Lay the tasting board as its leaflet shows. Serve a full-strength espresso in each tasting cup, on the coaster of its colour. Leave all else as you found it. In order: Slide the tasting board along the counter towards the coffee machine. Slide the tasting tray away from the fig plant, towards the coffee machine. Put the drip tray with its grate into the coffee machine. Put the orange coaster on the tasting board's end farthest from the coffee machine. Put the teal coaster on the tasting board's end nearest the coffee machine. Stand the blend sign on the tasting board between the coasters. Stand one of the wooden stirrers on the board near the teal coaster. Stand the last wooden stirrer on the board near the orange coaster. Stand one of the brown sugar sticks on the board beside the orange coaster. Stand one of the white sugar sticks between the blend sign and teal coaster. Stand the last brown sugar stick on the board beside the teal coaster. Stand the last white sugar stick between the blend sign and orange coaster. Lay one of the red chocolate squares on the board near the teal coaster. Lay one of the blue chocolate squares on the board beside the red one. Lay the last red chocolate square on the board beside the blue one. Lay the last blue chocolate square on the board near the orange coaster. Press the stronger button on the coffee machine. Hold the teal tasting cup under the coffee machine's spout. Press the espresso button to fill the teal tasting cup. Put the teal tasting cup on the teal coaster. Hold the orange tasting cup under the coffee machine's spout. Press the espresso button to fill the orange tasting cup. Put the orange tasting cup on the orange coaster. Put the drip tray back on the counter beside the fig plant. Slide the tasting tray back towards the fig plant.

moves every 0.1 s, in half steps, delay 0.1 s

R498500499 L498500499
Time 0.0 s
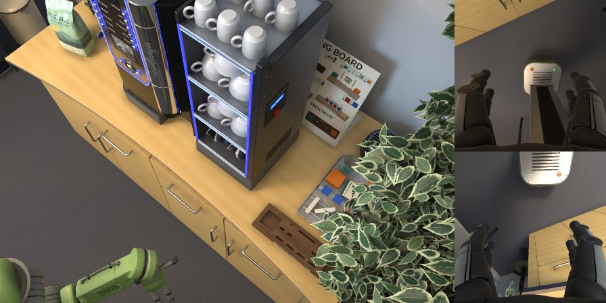C563 R474846247500600500453500588126t518426647i518574647m482574647r482426647e419810202 L438846311500600500547500412126t518574647i518426647m482426647r482574647e370809288

B502500502
B509499508
B518498516
B526497525
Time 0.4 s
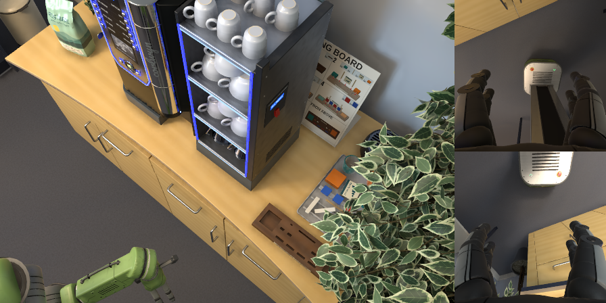C563 R477845252500600500450500587126t518426647i518574647m482574647r482426647e423810204 L440845315501600500550500413126t518574647i518426647m482426647r482574647e372809289

B534497532
B542496539
B548496545
B553496550
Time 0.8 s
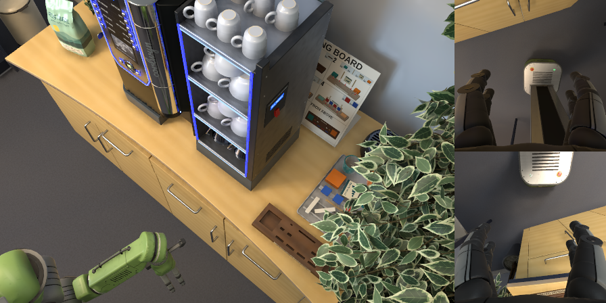C563 R490846269500600500442500581126t518426647i518574647m482574647r482426647e442810216 L446846327500600500559500419126t518574647i518426647m482426647r482574647e382809295

B558496553
L500500503 B560496555
B561496557
B561496558
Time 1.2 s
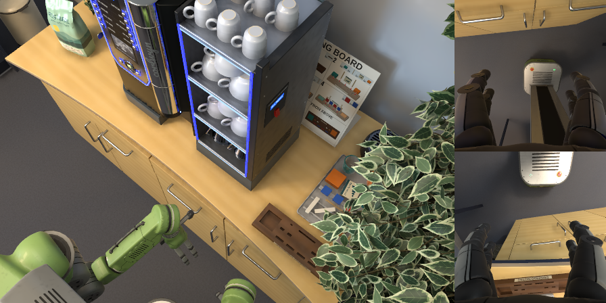C563 R507846298500600500429500570126t518426647i518574647m482574647r482426647e467810238 L454846349500600500571500430126t518574647i518426647m482426647r482574647e395809306

B561496557
B557496553
B553496550
B548496546
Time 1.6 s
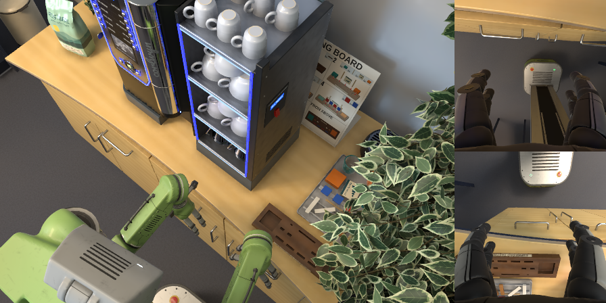C563 R517846330500600500419500558126t518426647i518574647m482574647r482426647e488810263 L457846371500600500582500442126t518574647i518426647m482426647r482574647e406809319

B543497540
B536497533
B527497525
B518498518
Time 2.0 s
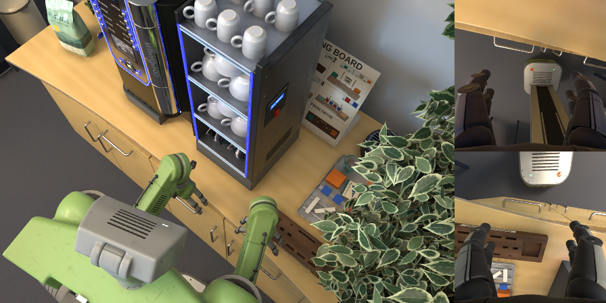C563 R521846350500600500413500549126t518426647i518574647m482574647r482426647e499810281 L457846385500600500587500451126t518574647i518426647m482426647r482574647e411809328

B510499510
hold
hold
R499498498
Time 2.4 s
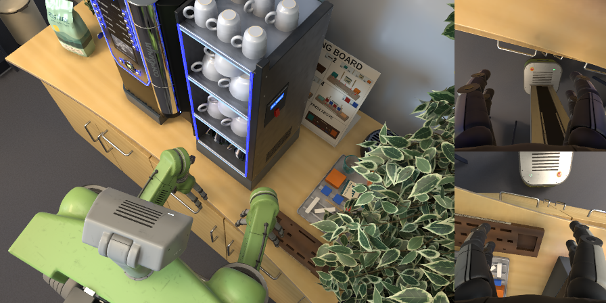C563 R521846353500600500412500548126t518426647i518574647m482574647r482426647e501810284 L456845386500600500588500452126t518574647i518426647m482426647r482574647e412809329

hold
hold
hold
hold
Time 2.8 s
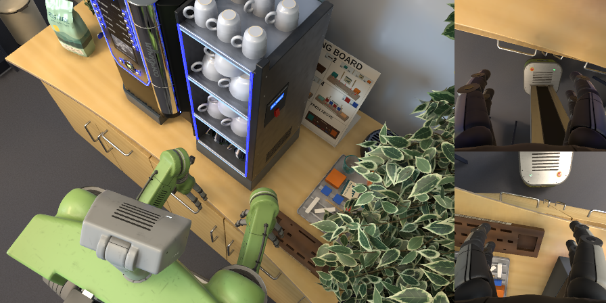C563 R522846353500600500412500548126t518426647i518574647m482574647r482426647e501810284 L457846387500600500588500452126t518574647i518426647m482426647r482574647e412809329

hold
hold
R499498498500480500500 L500486504504496494500
R499500498500458500500e500500500 L502472512507492491500
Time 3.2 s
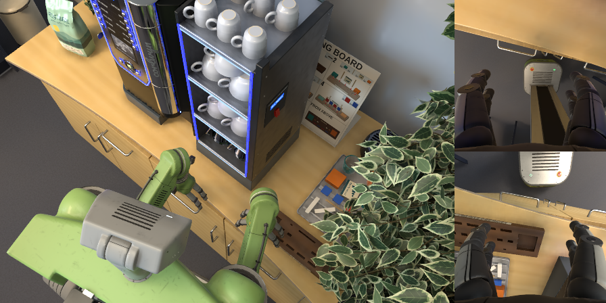C563 R522846353500600500410500543126t518426647i518574647m482574647r482426647e501810284 L457845387502600501588499453126t518574647i518426647m482426647r482574647e412809329

R499500498500436500500 L503458520511488485500
R500500500500420500500e500502500 L505448526514484480500e500504500
R499498498500406500500 L506440528515482477500e505516509
R499498498500396500500 L505436530517480477500e509520514
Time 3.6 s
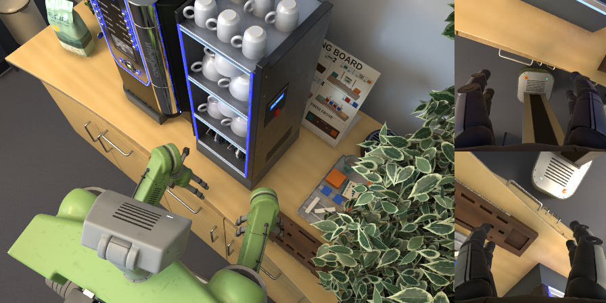C563 R522846353500600500401500487126t518426647i518574647m482574647r482426647e501810284 L458834393515598511592490463126t518574647i518426647m482426647r482574647e413811330

R499498498500390500500e501506502 L506432532519478476500e505508509
R499500498502392499500 L504432533519478476500
R500500500502400499500 L501432532519478476500
R499498498500408500500 L499428530521480475500
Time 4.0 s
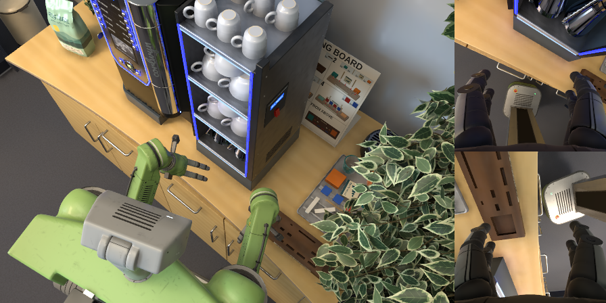C563 R522846353500600500440500420126t518426647i518574647m482574647r482426647e501809284 L460819401529591528594477476126t518574647i518426647m482426647r482574647e415813333

R497500499500424500500 L494430528521480475500
R501496502499440498500 L488428526521478475500e506510517
R512484510503454490500 L486426525519478476500e506510521
R523470521507466485500e505512519 L481426524519478476500e506502515
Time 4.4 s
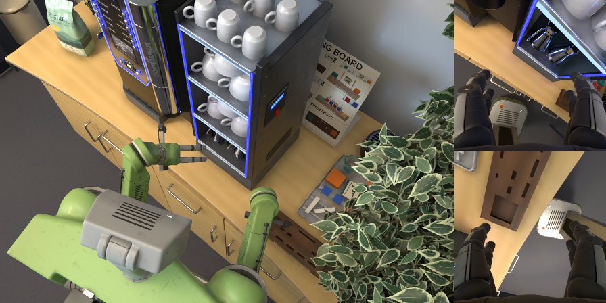C563 R523844354503600501483501401126t518426647i518574647m482574647r482426647e501808284 L458803407539580546592463486126t518574647i518426647m482426647r482574647e416816337

R527466526507470480500 L477426524521478475500
R527464526507472480500 L472424523521478475500
R499500498500500500500 L499500498500500500500
hold
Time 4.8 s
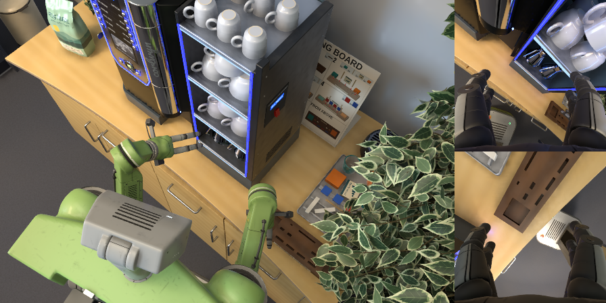C563 R526841357509600504494505400126t518426647i518574647m482574647r482426647e501810287 L456796410542573554589456490126t518574647i518426647m482426647r482574647e416816338

hold
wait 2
R506494504501494497500 L491484505506496498500
R514490508504486494500 L484470515512490498500
R499500498500500500500 L501500497500500500500
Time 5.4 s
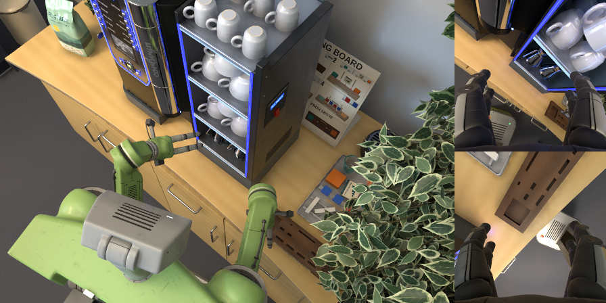C563 R526841357509600504495505400126t518426647i518574647m482574647r482426647e501810287 L456796410542572555589456490126t518574647i518426647m482426647r482574647e416816338

hold
hold
hold
hold
R503500501505500496500 L491486505506496498500
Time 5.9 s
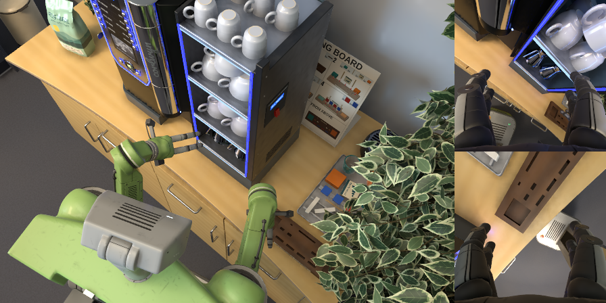C563 R526841357509599505495505400126t518426647i518574647m482574647r482426647e501810287 L456795410542572555589455490126t518574647i518426647m482426647r482574647e417816338

R504500505510500492500 L483472513510490498500
R507498508515500488500 L477458519516486498500
R510500509518500485500 L473448525520482497500
R514502514521500481500 L464438531524478495500
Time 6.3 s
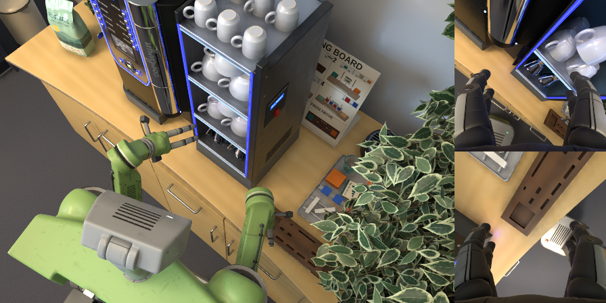C563 R528841359517598514496515401126t518426647i518574647m482574647r482426647e501817285 L452787414538565566589455494126t518574647i518426647m482426647r482574647e417816342

R515500518524498478500 L461432532526476495500
R519488521521490477500 L457430533525474493500
R524478523514482475500 L453430533524472491500
R528470524506476476500 L448430532524470489500
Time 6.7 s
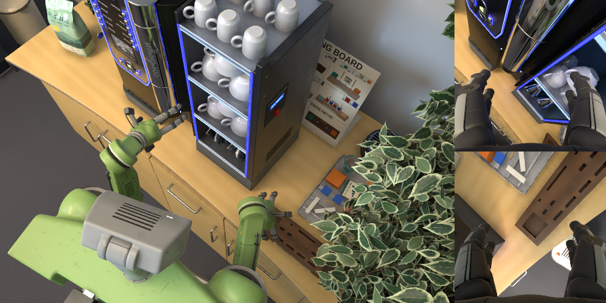C563 R533838365533589531509529405126t518426647i518574647m482574647r482426647e500824283 L441770423525548584586449504126t518574647i518426647m482426647r482574647e419814349

R527464522499472479500 L444430532524470489500
R527460522495470481500 L439430532521470488500
R527460522495470481500 L434430534520470484500
R527458522497470480500 L428434536515470484500
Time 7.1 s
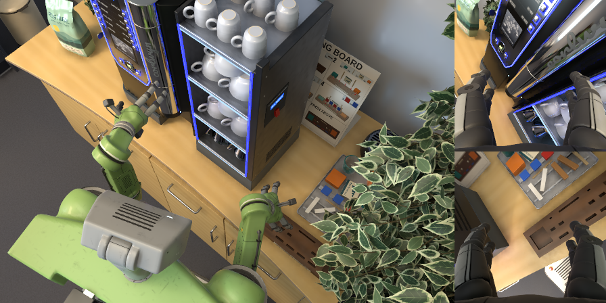C563 R540830371538586536534523409126t518426647i518574647m482574647r482426647e501822287 L427755431509533594578439514126t518574647i518426647m482426647r482574647e419810358

R527458522497470480500 L424440537511472483500
R527460522495470481500 L419446541506474483500
R527460520495470481500 L414456543502476482500
R527460520497470480500 L409468543497478480500
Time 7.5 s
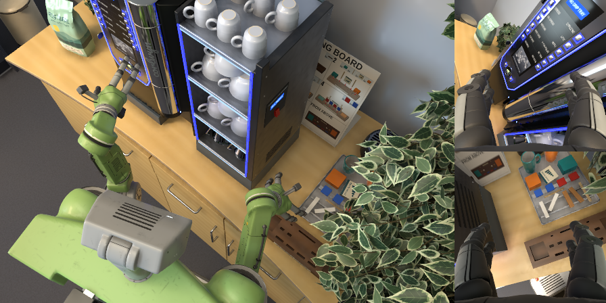C563 R546821376541581541557513419126t518426647i518574647m482574647r482426647e503819292 L409744441496531595566429526126t518574647i518426647m482426647r482574647e413802370

R527460520497470482500 L408478539492480479500
R524464519496472484500 L412488533488484479500
R523466515496476484500 L420494526486488480500
R519474510497482486500 L434498518489492483500
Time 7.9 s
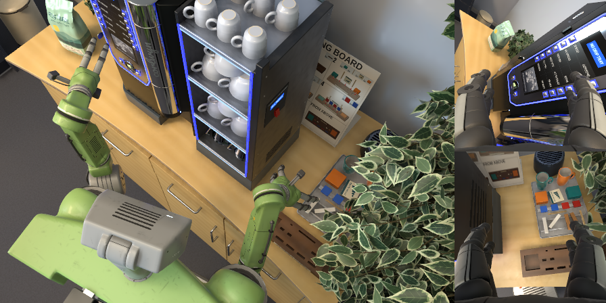C563 R551814380542578546571504430126t518426647i518574647m482574647r482426647e505816296 L392743448492540591552423538126t518574647i518426647m482426647r482574647e401793377

R514480508498486490500 L451500512493494488500
R508488503500492496500 L474500505495496493500
hold
hold
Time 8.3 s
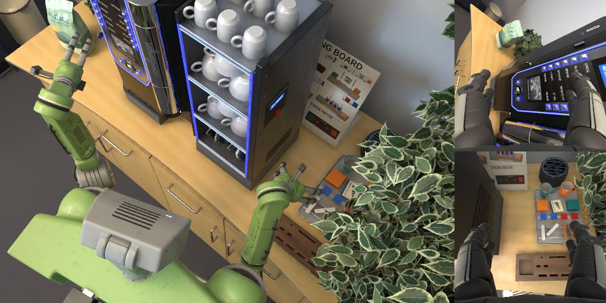C563 R552811382542577549576500435126t518426647i518574647m482574647r482426647e506815298 L385743450492544589546422543126t518574647i518426647m482426647r482574647e396790378

L502496495
hold
hold
L500498496
R500498496
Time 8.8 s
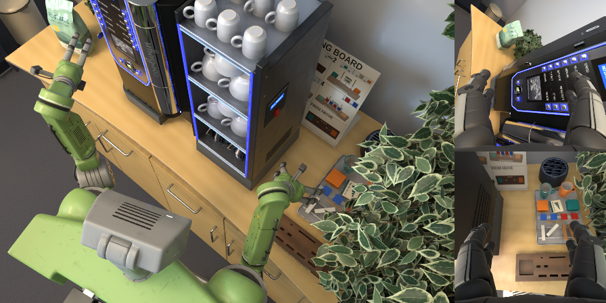C563 R552811381542577549576500435126t518426647i518574647m482574647r482426647e506815298 L385743450492544589546422543126t518574647i518426647m482426647r482574647e396790378

hold
hold
hold
R501504497 L500502496
R501516497e500518500 L500514496e501518502
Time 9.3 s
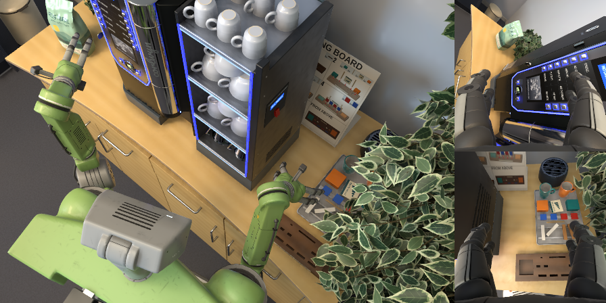C563 R552812381542577549576500435126t518426647i518574647m482574647r482426647e506815297 L386743450492544589546422543126t518574647i518426647m482426647r482574647e396790378

R500532496e500534500 L500532496e501534502
R499546496e499546498 L501546497e500548500
R499552498e499550496 L501550497e502552499
R501550497e499548498 L501548497e500550500
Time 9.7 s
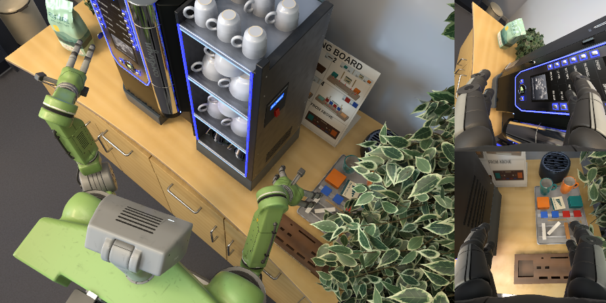C563 R552821381542577549576500435126t518426647i518574647m482574647r482426647e506824297 L386753450492544589546422543126t518574647i518426647m482426647r482574647e397800378

R501546497e500546500 L500544496e500548500
R501540497e501544504 L500538496e501540502
R499526498e502534506 L500526496e499528503
R501508497 L501508497
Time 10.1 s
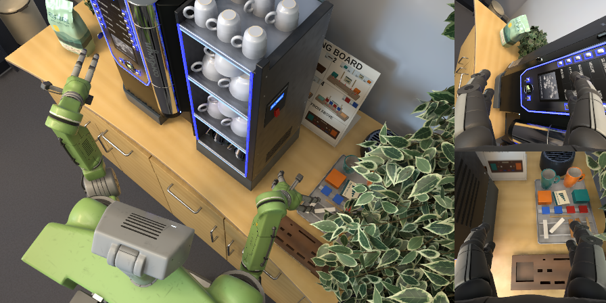C563 R552830381542577549576500435126t518426647i518574647m482574647r482426647e506833297 L386761450492544589546422543126t518574647i518426647m482426647r482574647e396808378

hold
hold
hold
hold
R497514486499500498500
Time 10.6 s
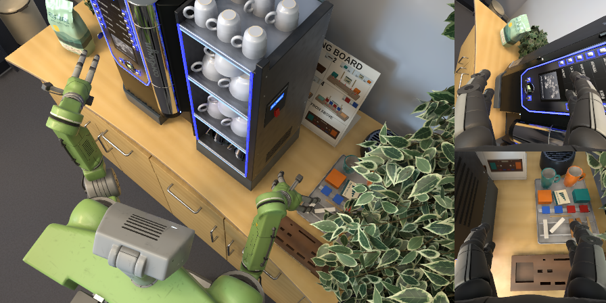C563 R552829381542577549576500435126t518426647i518574647m482574647r482426647e506833297 L386761450492544589546422543126t518574647i518426647m482426647r482574647e396808378

R493528475498500494500
R489540466497500493500
R486548458495500491500
R484558451495500491500
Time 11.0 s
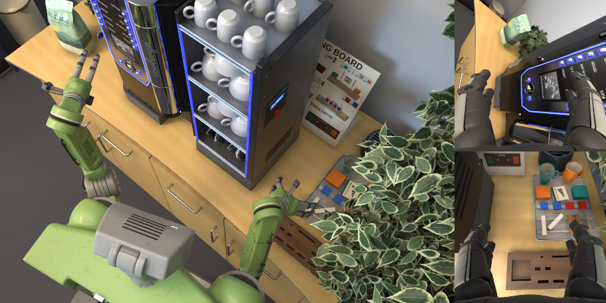C563 R551836376545576548576496435126t518426647i518574647m482574647r482426647e502838288 L386761450492544589546422543126t518574647i518426647m482426647r482574647e396808378

R484564446495500491500
R485562448495500491500
R487556454495500491500
R490546463495500491500
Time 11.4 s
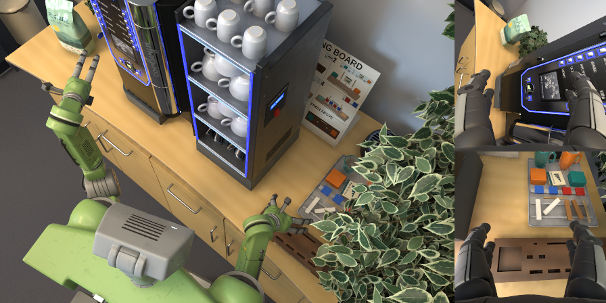C563 R547850364550574544575487435126t518426647i518574647m482574647r482426647e497843272 L386761450492544589546422543126t518574647i518426647m482426647r482574647e396808378

R491534471
R494518483499500498500
hold
R501500497
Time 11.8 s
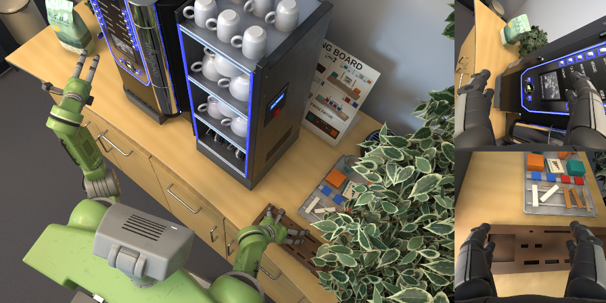C563 R546855360552573544575485436126t518426647i518574647m482574647r482426647e496843266 L386761450492544589546422543126t518574647i518426647m482426647r482574647e396808378

hold
R501502497
R501514497
R501526497
R501528497
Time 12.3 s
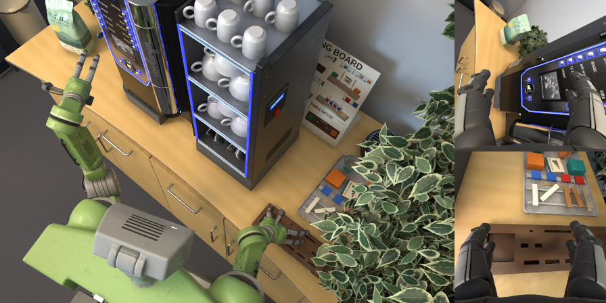C563 R546858360552573543575484436126t518426647i518574647m482574647r482426647e496844265 L386761450492544589546422543126t518574647i518426647m482426647r482574647e396808378

R499522498
R494512502
R488504507
R481500507
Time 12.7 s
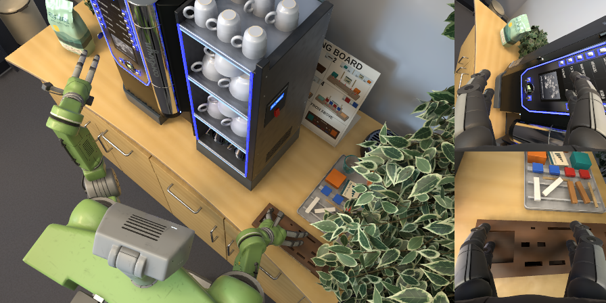C563 R545861361552573543575485436126t518426647i518574647m482574647r482426647e496845265 L386761450492544589546422543126t518574647i518426647m482426647r482574647e396808378

R476500509
R471500509
R471500509r500496499
R471500509r500495498
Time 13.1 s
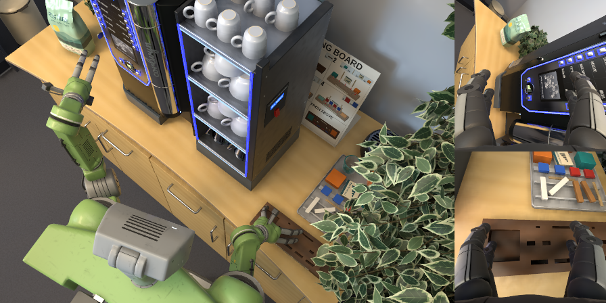C563 R540861363552573543575485436126t518426647i518574647m482574647r482429648e499845265 L386761450492544589546422543126t518574647i518426647m482426647r482574647e396808378

R469500509
R468500512r500495498
R470500516r500494498
R468500523
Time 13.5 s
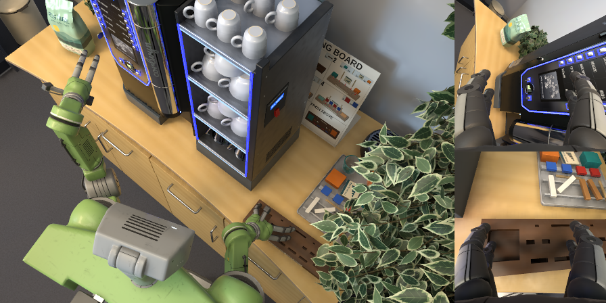C563 R533861366552573543575485436126t518426647i518574647m482574647r482428647e501845268 L386761450492544589546422543126t518574647i518426647m482426647r482574647e396808378

R464500529r500495498
R457500533r500496498
R454500537
R453500539r500495497
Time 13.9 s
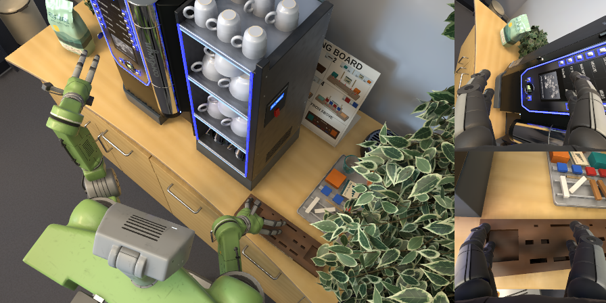C563 R524861374553573543575484436126t518426647i518574647m482574647r482426647e502845276 L386761450492544589546422543126t518574647i518426647m482426647r482574647e396808378

R453500539
R453500539r500496498
R454500537
R457500533
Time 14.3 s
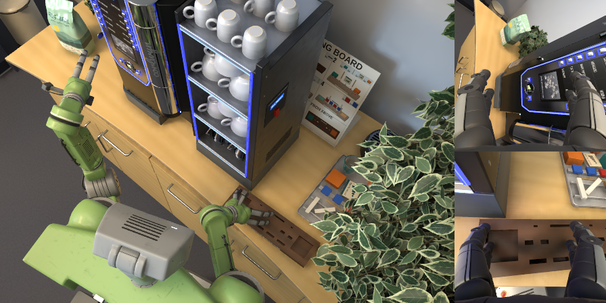C563 R514861382553573543575484435126t518426647i518574647m482574647r482425646e500845287 L386761450492544589546422543126t518574647i518426647m482426647r482574647e396808378

R462500529500498500500
R469500525r500497499
R475500520
R482500513
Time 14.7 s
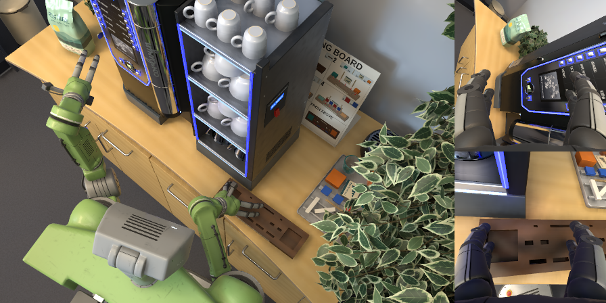C563 R507861388552573543575484436126t518426647i518574647m482574647r482425646e497844294 L386761450492544589546422543126t518574647i518426647m482426647r482574647e396808378

R488500509r500497499
R498498501
R508496493r500497499
R510490488
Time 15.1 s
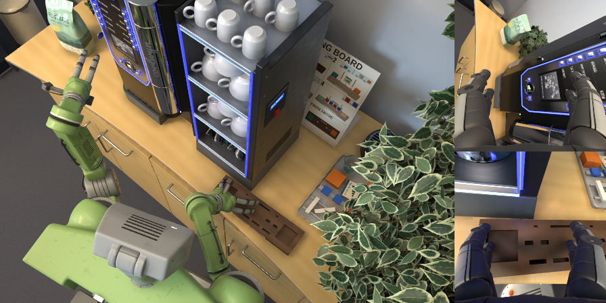C563 R505861389552573543575484436126t518426647i518574647m482574647r482424646e497844294 L386761450492544589546422543126t518574647i518426647m482426647r482574647e396808378

R510480488r500501501
R511464489r500503501
R513450489
R519442482
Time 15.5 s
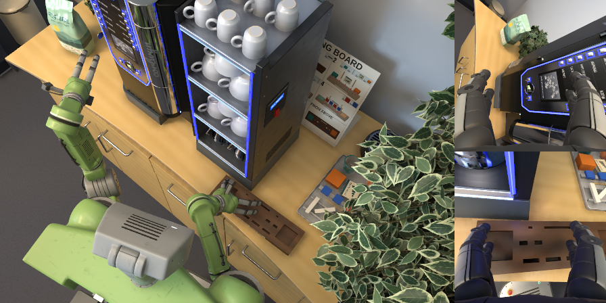C563 R508854387552573544576485436126t518426647i518574647m482574647r482426647e497842294 L386761450492544589546422543126t518574647i518426647m482426647r482574647e396808378

R524444478
R516462485
R506486493
hold
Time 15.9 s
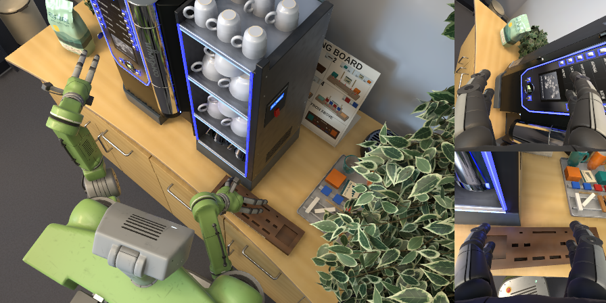C563 R511846384552573544576485436126t518426647i518574647m482574647r482426647e498839293 L386761450492544589546422543126t518574647i518426647m482426647r482574647e396808378

hold
R519500488t500503500i500497500m500497500r500503500
R541502478499500498500t500509500i500492500m500492500r500508500
R561504470t500512500i500488500m500488500r500512500
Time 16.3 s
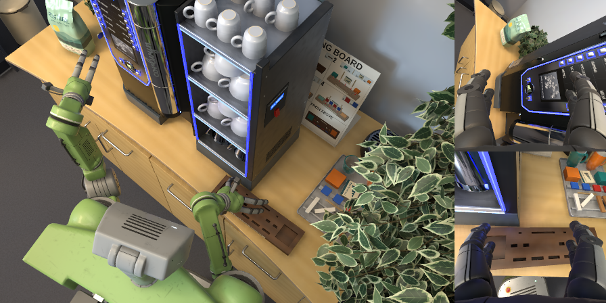C563 R514847383552573544575484436126t518428647i518571647m482571647r482429647e499840291 L385761450492544589546422543126t518574647i518426647m482426647r482574647e396808378

R578504468t500510500i500489500m500489500r500511500
R594508482499502498500t500507500i500489500m500489500r500511500
R603510500t500506500i500489500m500489500r500511500
R606512515497500499500t500505500i500489500m500489500r500511500
